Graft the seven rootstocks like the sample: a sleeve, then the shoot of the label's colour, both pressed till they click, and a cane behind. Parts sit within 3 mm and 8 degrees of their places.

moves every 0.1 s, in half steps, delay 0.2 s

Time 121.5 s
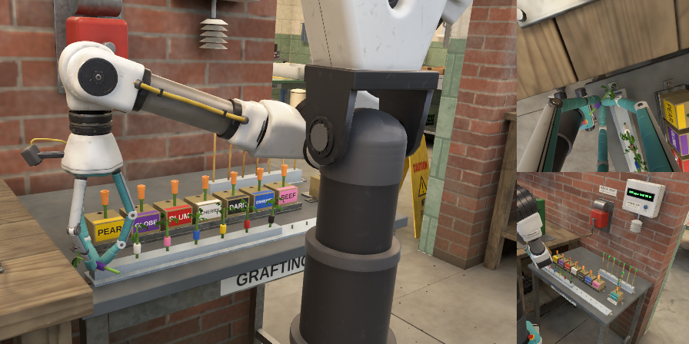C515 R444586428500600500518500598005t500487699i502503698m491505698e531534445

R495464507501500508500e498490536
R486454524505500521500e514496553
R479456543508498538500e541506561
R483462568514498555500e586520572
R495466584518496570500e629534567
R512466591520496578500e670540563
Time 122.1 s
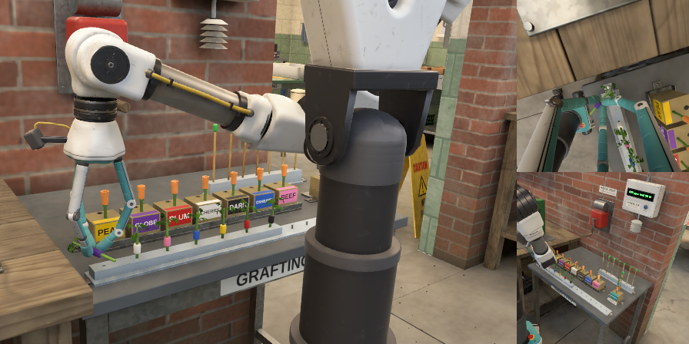C515 R441581431491600502518500598005t500486699i502502698m491505698e532534452

R526464591522496582500t500510497i493490496m503497499e698536555
R537460587523496585500t500511496i492489495m505496498e712522545
R541460585523496587500t500512496i491488494m506496497e718508532
R544460584525496587500e715498509
R544460584525496587500e699494480
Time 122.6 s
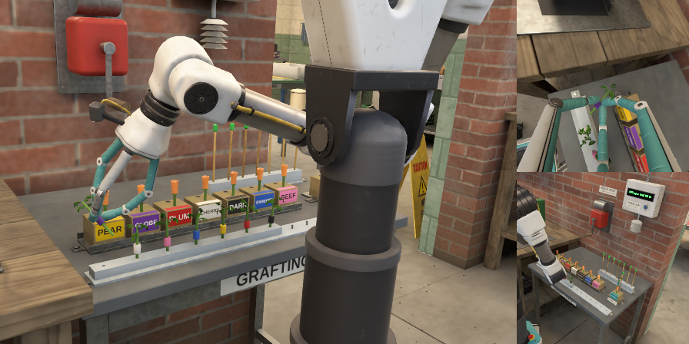C515 R439573449445583513517496598005t500487699i502502698m491505698e562540464

R542460581524498583500e672496446
R538462581523496576500t500505499i495498499m504498499e638506394
R539470577521496562500e599512372
R537476575515496545500
R534490566510498528500t500505499m505497499
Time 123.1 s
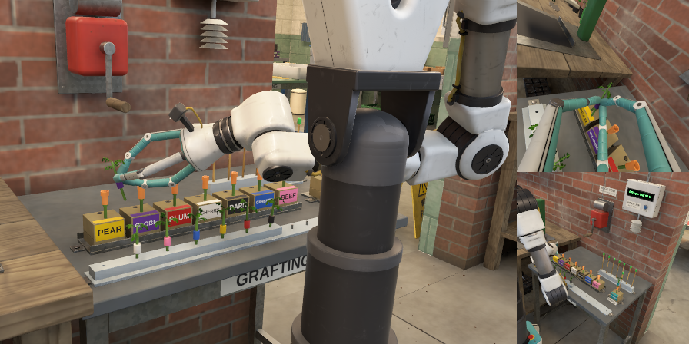C515 R445562468410538522520492598001t500489698i501500697m492504698e599540460

R525500550i495496498m506497498
R513504532
Rt500506498i493495497m507496497
Rt500507498i492495496m508495497
Rt500508497i490494495m510494496
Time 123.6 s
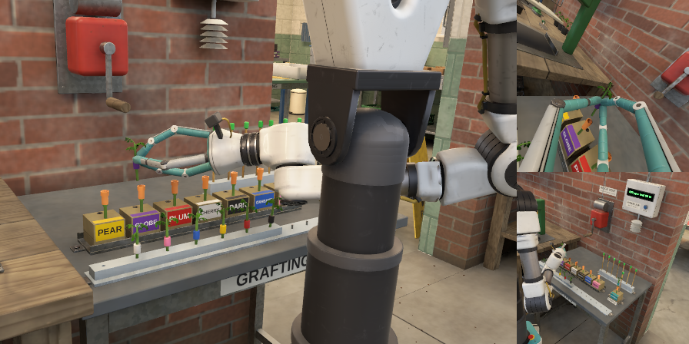C515 R450558479404517522520489597001t500491699i500501698m492505698e607542445

Rt500509497
Rt500505498i494496497m506496498
hold
R500500498494500499500
R502502500486500496500
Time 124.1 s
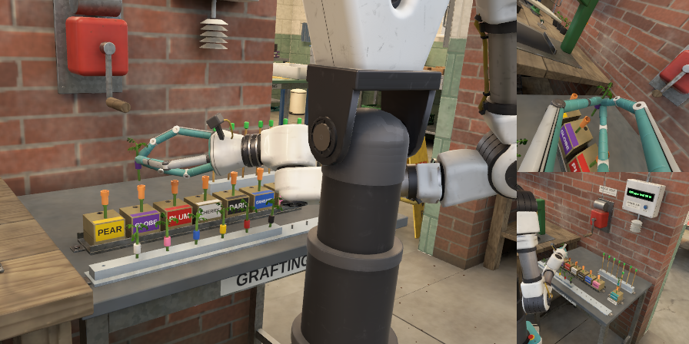C515 R450558481404517522521489597000t500492698i500501698m492505698e607542444

R504506503479500495500e515482559
R504510503477500492500t500505499
R504516503481500493500
R502518498
R500516498
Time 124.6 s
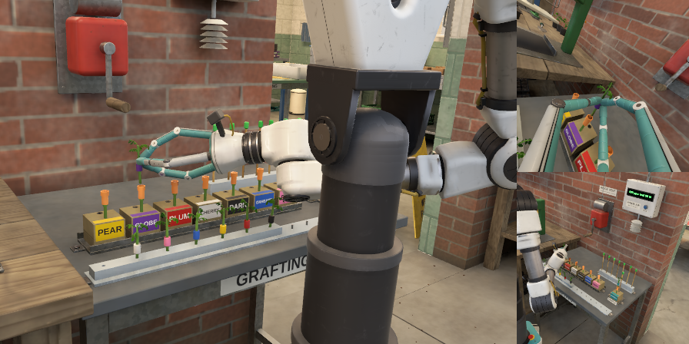C515 R451559481404521520521499598000t500491698i500501698m492505698e608540451

hold
hold
hold
hold
R498498498500500500500
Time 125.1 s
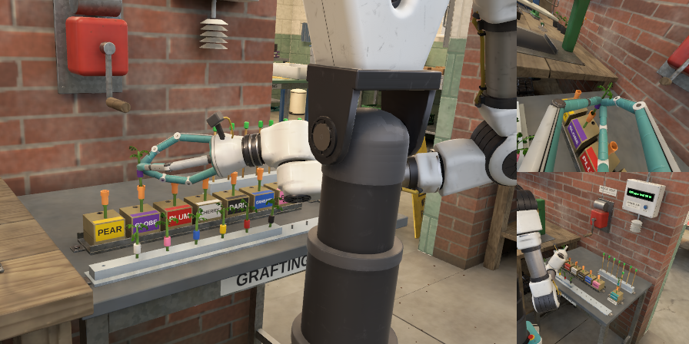C515 R451562481405524519520502598000t500491699i500501698m492505699e608539453

R498500498
R498504498
hold
R501506496
hold
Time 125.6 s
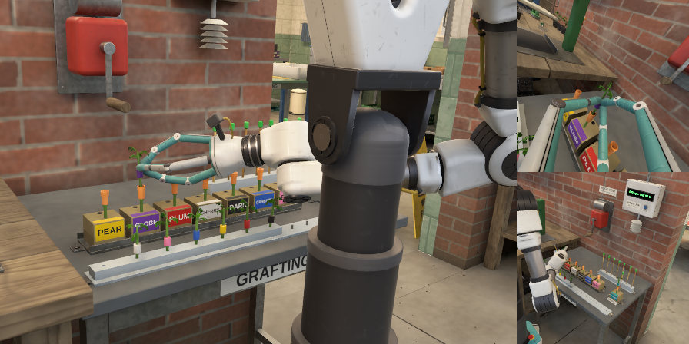C515 R451562481405524519520502598000t500491699i500501698m492505699e608539453

hold
Ri493495497
hold
hold
Rt500504499i495497498m505496498
R498504500t500498500i504502500m499500500
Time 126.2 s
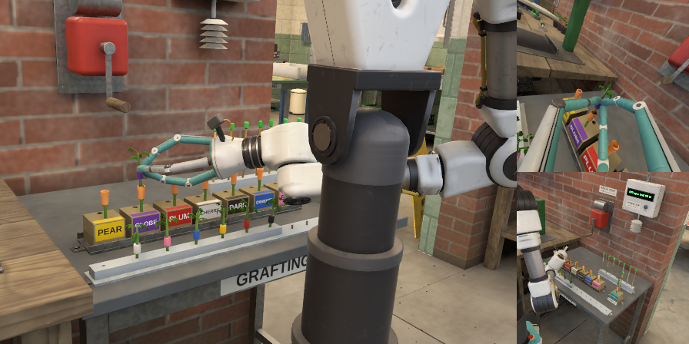C515 R451563481405523519520502598000t500491699i501501699m492505698e608539452

Rt500491501i514507501m492503501
Rt500489501i517509501m490505501
R498500498t500489501
hold
R499494496t500499500
R503494496
